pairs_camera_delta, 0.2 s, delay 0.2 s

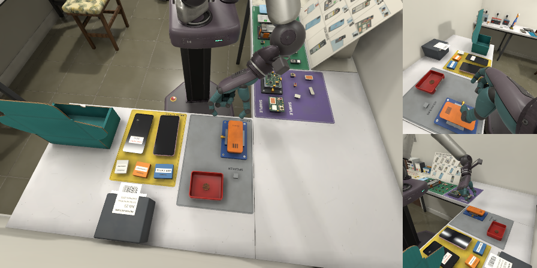R 78 -55 558, -4 82 57, -99 -9 6, 41, tips 15 8 117, 15 85 118, 7 44 74, -10 40 66, -22 39 59. Base. Camera 609, -1 -46 -89

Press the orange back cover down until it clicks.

done
